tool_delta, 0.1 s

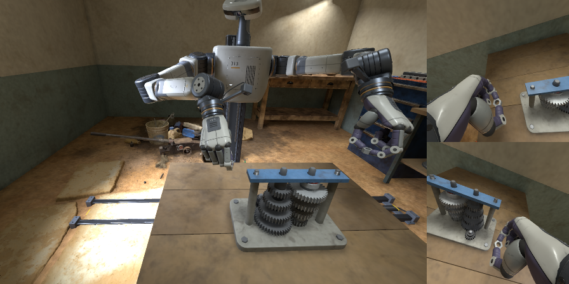R 54 275 429, 31 95 -2, -7 0 -100, 5, tips 18 32 106, 18 60 108, 6 44 66, -10 42 59, -21 41 54. L 360 204 385, -29 95 -10, -34 0 94, 5, tips 18 -32 106, 19 -60 108, 6 -44 67, -10 -41 60, -21 -40 54. Base. Camera 386, 1 43 90, 100 -3 0

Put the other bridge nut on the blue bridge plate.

R529539476504500487495t500504498i501494497m500500498r500501497l500500498 L537495510502500492497t500499499i500503499m500500500r500500500l500500500 B500500500
